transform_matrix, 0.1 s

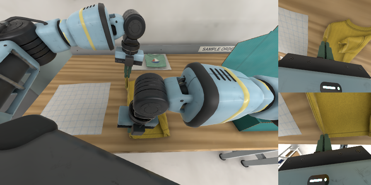R 323 96 47, -10 23 -97, 38 -89 -25, 2. L 540 206 106, -9 16 -98, 38 -90 -19, 2. Base. Head 20 50. Camera 216 26 407, 61 22 -77, 34 -94 0
right matrix: 0.920 0.380 -0.095 0.323 0.391 -0.891 0.232 0.096 0.003 -0.250 -0.968 0.047; gripper: 0.002
left matrix: 0.919 0.383 -0.092 0.540 0.394 -0.905 0.163 0.206 -0.021 -0.186 -0.982 0.106; gripper: 0.002
base: 0.000 0.000 0.000
head: 0.348 0.871

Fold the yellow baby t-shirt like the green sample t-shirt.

right matrix: 0.921 0.372 -0.118 0.325 0.391 -0.871 0.298 0.090 0.008 -0.320 -0.947 0.048; gripper: 0.001
left matrix: 0.919 0.378 -0.114 0.548 0.394 -0.891 0.223 0.186 -0.017 -0.250 -0.968 0.112; gripper: 0.001
